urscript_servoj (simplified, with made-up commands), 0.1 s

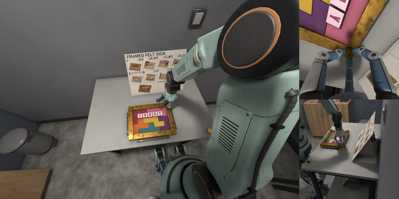R joints -4 16 124 -1 29 11, 371 29 52, 1 0 -100, 100 -10 1, 20, tips 0 -18 146, 16 9 146, -15 10 146. Torso joints 203. Base. Camera 45 200 656, 52 -7 -85, -14 -99 0
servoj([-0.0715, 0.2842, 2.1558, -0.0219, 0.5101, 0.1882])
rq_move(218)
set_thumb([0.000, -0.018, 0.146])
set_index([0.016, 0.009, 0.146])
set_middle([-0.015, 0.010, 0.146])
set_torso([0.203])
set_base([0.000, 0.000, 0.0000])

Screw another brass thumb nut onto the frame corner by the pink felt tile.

servoj([-0.0729, 0.2873, 2.1495, -0.0255, 0.5214, 0.7074])
rq_move(245)
set_thumb([0.000, -0.009, 0.143])
set_index([0.006, 0.004, 0.141])
set_middle([-0.006, 0.003, 0.141])
